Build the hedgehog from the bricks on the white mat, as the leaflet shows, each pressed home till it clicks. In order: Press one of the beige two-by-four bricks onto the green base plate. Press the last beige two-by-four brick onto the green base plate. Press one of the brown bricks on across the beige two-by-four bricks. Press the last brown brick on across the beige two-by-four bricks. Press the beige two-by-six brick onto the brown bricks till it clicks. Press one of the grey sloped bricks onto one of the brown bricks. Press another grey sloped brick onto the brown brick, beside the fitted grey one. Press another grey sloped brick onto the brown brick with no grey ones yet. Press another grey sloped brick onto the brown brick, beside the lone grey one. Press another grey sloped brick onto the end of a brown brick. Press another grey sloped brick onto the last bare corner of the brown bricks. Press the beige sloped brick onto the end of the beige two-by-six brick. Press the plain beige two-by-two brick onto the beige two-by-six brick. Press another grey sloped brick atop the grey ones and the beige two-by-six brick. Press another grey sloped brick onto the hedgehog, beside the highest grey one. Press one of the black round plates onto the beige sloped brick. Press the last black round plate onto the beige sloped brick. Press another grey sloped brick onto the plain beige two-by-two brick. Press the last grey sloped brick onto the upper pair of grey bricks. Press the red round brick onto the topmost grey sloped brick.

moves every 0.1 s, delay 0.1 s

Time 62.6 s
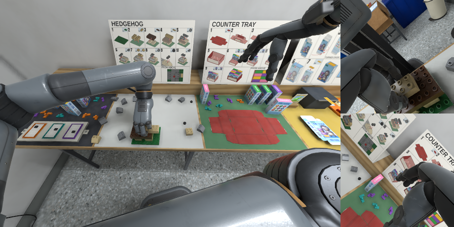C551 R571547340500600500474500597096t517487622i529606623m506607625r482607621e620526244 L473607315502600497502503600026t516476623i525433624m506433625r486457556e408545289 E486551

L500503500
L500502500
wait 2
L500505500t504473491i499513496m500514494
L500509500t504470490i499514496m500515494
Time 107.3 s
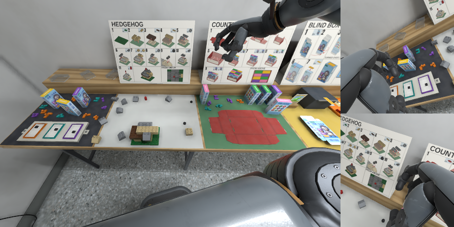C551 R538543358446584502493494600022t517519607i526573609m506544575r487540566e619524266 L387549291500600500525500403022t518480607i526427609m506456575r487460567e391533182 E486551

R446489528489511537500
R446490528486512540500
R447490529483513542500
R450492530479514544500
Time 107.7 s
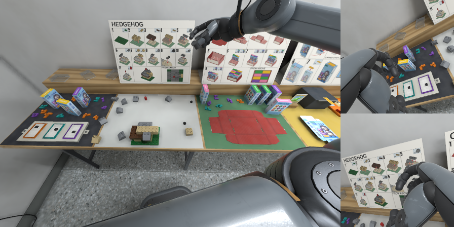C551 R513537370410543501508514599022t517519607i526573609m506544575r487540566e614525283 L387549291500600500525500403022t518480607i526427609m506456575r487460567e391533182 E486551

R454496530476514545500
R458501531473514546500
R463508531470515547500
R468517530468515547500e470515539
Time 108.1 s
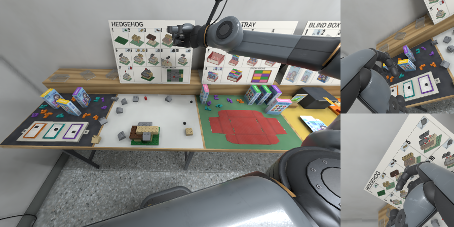C551 R495534382402488513505550587022t517519607i526573609m506544575r487540566e608530297 L387549291500600500525500403022t518480607i526427609m506456575r487460567e391533182 E486551

R473525528468516547500e469519536
R475533524467516547500e466523534
R477536521467518548500e461523532
R477529517467520549500e454520530
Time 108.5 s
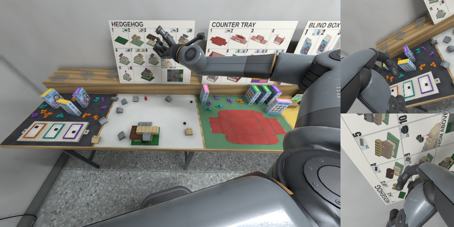C551 R483544396442441556468580551022t517519607i526573609m506544575r487540566e589541316 L387549291500600500525500403022t518480607i526427609m506456575r487460567e391533182 E486551

R477526512467522547500e452519526 Le499502501
R477531504466524544500e450518522
R475534496466525544500e446519517
R472526492467523547500e448517512
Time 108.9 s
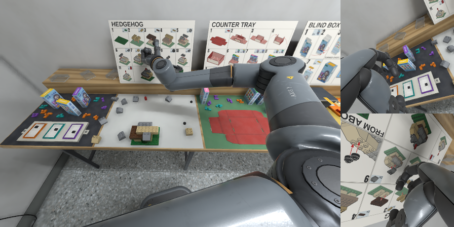C551 R475558402505460591429563532022t517519607i526573609m506544575r487540566e568549326 L387549291500600500525500403022t518480607i526427609m506456575r487460567e391533182 E486551

R470519490470521548500e454516506
R471513490472520547500e459513503
R471510489474519546500e465511500
R472510487476519543500e469512498
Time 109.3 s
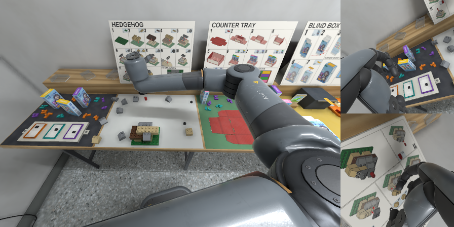C551 R465567398541513590410524537022t517519607i526573609m506544575r487540566e553554327 L387550291500600500525500403022t518480607i526427609m506456575r487460567e391533182 E486551

R473511485476519539500e470510497
R473513484476519536500e473511495
R474512482477518532500e475509495
R476512481479518528500e478509494
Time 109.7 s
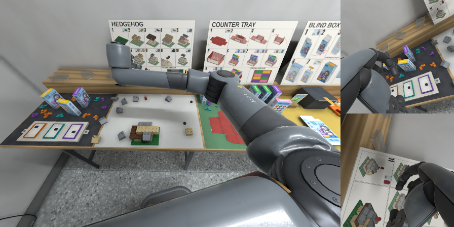C551 R453574391538568562421489561022t517519607i526573609m506544575r487540566e540559326 L387549291500600500525500403022t518480607i526427609m506456575r487460567e391533183 E486551

R477511481480517525500e479509494
R479511482480516521500e482508493
R482509483482515518500e484506494
R484508484485513514500e487503495
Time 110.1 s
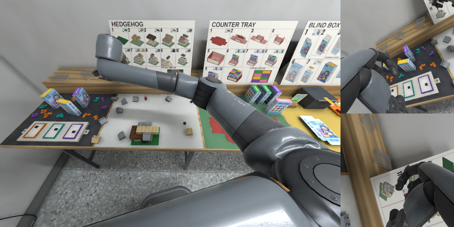C551 R441581380516596524448487585022t517519607i526573609m506544575r487540566e529563322 L387549291500600500525500403022t518480607i526427609m506456575r487460567e391533183 E486551

R487507486487511511500
R489505488489509509500
R492504491491507507500
R495502494494504504500
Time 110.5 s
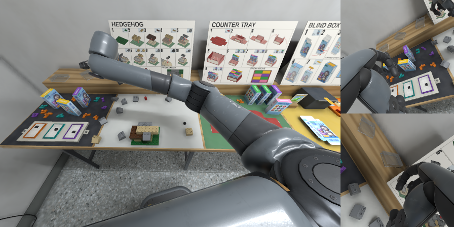C551 R435584374504600506463496593022t517519607i526573609m506544575r487540566e525564321 L387549291500600500525500403022t518480607i526427609m506456575r487460567e391533183 E486551

R497501496497502502500
hold
hold
R501509501
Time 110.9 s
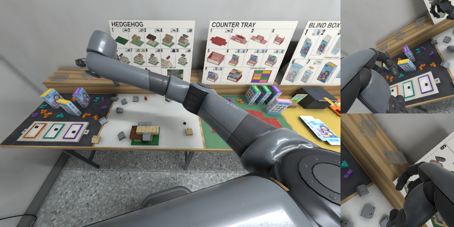C551 R434585372500600500467500594022t517519607i526573609m506544575r487540566e524565320 L387549291500600500525500403022t518480607i526427609m506456575r487460567e391533183 E486551

R501519501
R501530501
R500538500
R500541500
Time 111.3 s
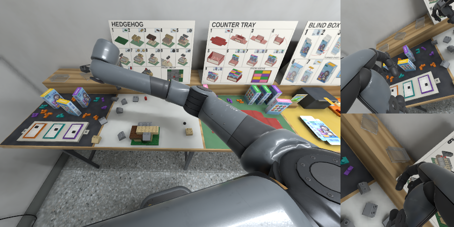C551 R434593373500600500467500594022t517519607i526573609m506544575r487540566e525569319 L387549291500600500525500403022t518480607i526427609m506456575r487460567e391533183 E486551

R500538499
R500530499e504510497
R500520500
R501509501
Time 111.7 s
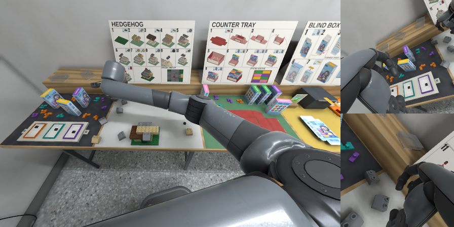C551 R434610373500600500467500594022t517519607i526573609m506544575r487540566e527576317 L387550291500600500525500403022t518480607i526427609m506456575r487460567e391533182 E486551

hold
R500500500
hold
R499501500
R497505504
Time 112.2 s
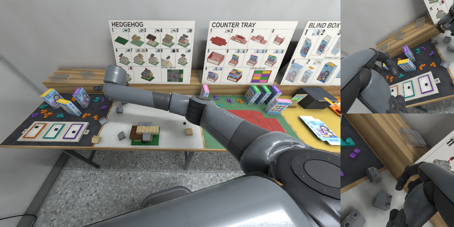C551 R434612373500600500467500594022t517519607i526573609m506544575r487540566e527577317 L387550291500600500525500403022t518480607i526427609m506456575r487460567e391533182 E486551

R496510508
R497513507
R498514504
R499514501
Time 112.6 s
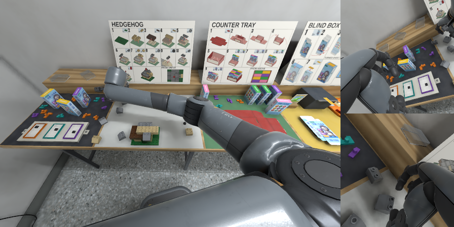C551 R433616375500600500467500594022t517519607i526573609m506544575r487540566e524577315 L387550291500600500525500403022t518480607i526427609m506456575r487460567e391533182 E486551

R500513500
R501513500
R501514500
R500514500
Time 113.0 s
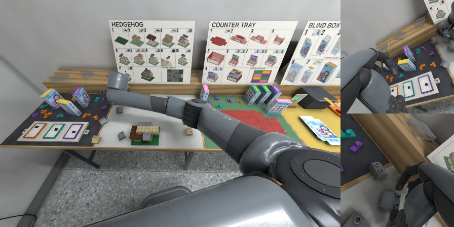C551 R432622375500600500467500594022t517519607i526573609m506544575r487540566e524579314 L387550291500600500525500403022t518480607i526427609m506456575r487460567e391533183 E486551

R500513500
hold
R501506499
R500506499i500501501
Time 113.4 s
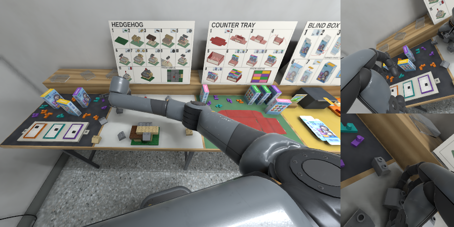C551 R432625376499600501467499594022t518519607i526573608m506544575r487540566e523580314 L387550291500600500525500403022t518480607i526427609m506456575r487460567e390534183 E486551

hold
R500505499t500500501
R500501498
R500495498i500501502
R500490498t499500501
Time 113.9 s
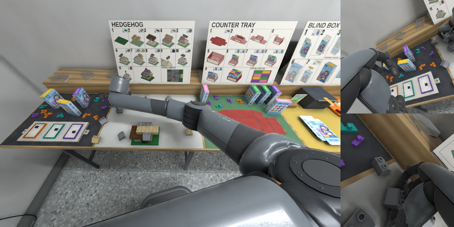C551 R432625375500600500467500594022t517520608i526573609m506544575r487540566e524580314 L387550291500600500525500403022t518480607i526427609m506456575r487460567e391533183 E486551

R500488498
R501492499i500499499
Rt500500499
hold
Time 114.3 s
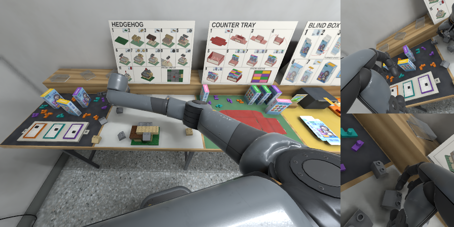C551 R432621375500600500467500594022t517520608i526573609m506544575r487540566e524579315 L387550291500600500525500403022t518480607i526427609m506456575r487460567e391534183 E486551

hold
Rt501502500i500497500
Rt501505500i500495500
hold
Ri500495500
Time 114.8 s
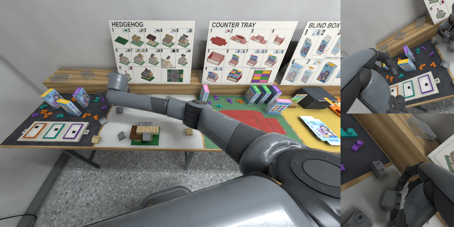C551 R432621375500600500467500594017t518522607i526569609m506544575r487540566e524579314 L387550291500600500525500403022t518480607i526427609m506456575r487460567e391533183 E486551

Ri500495500
Rt500497500i500499500
Rt500501499i500497498m500500499r500500499
Rm500500498r500500498
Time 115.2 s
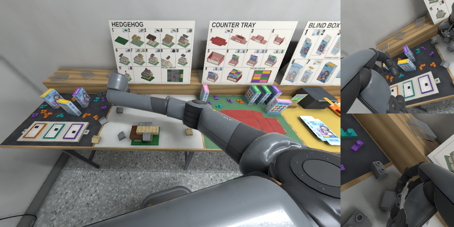C551 R432621375500600500467500594016t518523607i526566609m506544575r487540566e524579314 L387550291500600500525500403022t518480607i526427609m506456575r487460567e391533183 E486551

R500499500t500504499i500496498m500500497r500500497
R500492500i500496499m500500497
R500484500t500504499i500495499m500500497r500501498
R501476497t500504499i499494499m500500497r500501498
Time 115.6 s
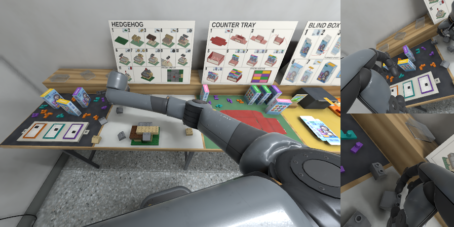C551 R432619375500600500467500594014t518524608i526566609m506544571r487540564e524579315 L387550291500600500525500403022t518480607i526427609m506456575r487460567e391533182 E486551

R503471493t500505498i499493497r500501498e506491507
R509469483499496499500t500506498i499492497m500500498r500500498e515494509
R515470471498491498500t501507497i499491496m500500498r500500498e523500508
R520476459497485497500e529506506
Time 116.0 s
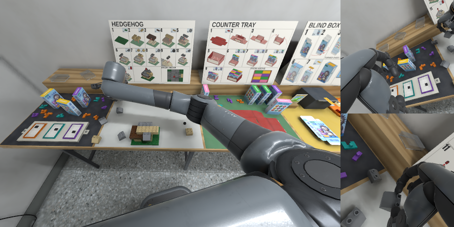C551 R436605367501600499461501592014t517525608i526566609m506544568r487541561e531576318 L387550291501600500525500403022t518480607i526427609m506456575r487460567e391533182 E486551

R524484452495480496500t501509497i499490496m500500498r500501498e531509504
R525491449494477495500e530510502
R525495448495475494500t501510496i499489495m500501498r500501498e527509501
R524497447495474493500e524508499
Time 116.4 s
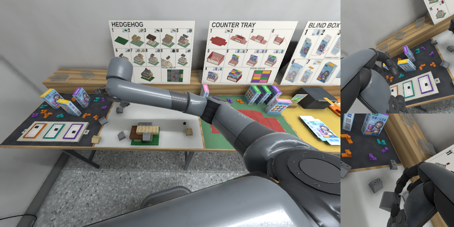C551 R445600348507600495437508577014t517525608i526566610m506544566r487542559e541579320 L387550291501600500525500403022t518480607i526427609m506456575r487460567e391533183 E486551

R524498446495474493500t501511496i499488494m500501498r500500498e520506498
R525500446496474493500
R525503447496474492500
R522504452497476492500
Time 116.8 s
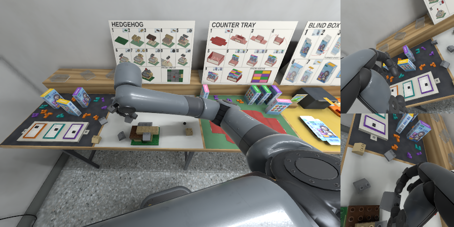C551 R458600323521598496412521543014t517525608i526566610m506545564r487542557e552583319 L387550291500600500525500403022t518480607i526427609m506456575r487460567e391533183 E486551

R519505458498480493500
R514506468498486495500
R509507479499491497500
R504505490
